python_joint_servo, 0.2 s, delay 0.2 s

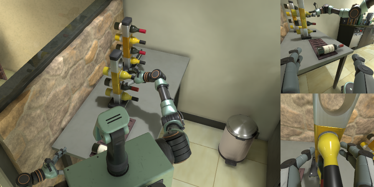R joints 44 28 54 76 -60 16, 770 -358 244, 76 54 -37, 63 -76 19, 64, tips 0 -41 145, 12 40 147, -12 40 147. L joints -4 19 101 96 -77 10, 442 107 134, 19 -96 -19, -98 -20 1, 126, tips 0 75 145, 12 -74 147, -12 -74 147. Torso joints 690. Base. Camera -384 153 1327, 63 -34 -70, -47 -88 0
right.servo_j([0.773, 0.483, 0.948, 1.335, -1.052, 0.288])
right.gripper.move(0.064)
right.move_thumb(0.000, -0.041, 0.145)
right.move_index(0.012, 0.040, 0.147)
right.move_middle(-0.012, 0.040, 0.147)
left.servo_j([-0.074, 0.331, 1.760, 1.677, -1.336, 0.168])
left.gripper.move(0.126)
left.move_thumb(0.000, 0.075, 0.145)
left.move_index(0.012, -0.074, 0.147)
left.move_middle(-0.012, -0.074, 0.147)
torso.move(0.690)
base.move(0.000, 0.000, 0.000)

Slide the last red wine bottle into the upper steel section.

right.servo_j([0.617, 0.655, 1.160, 1.483, -1.077, 0.375])
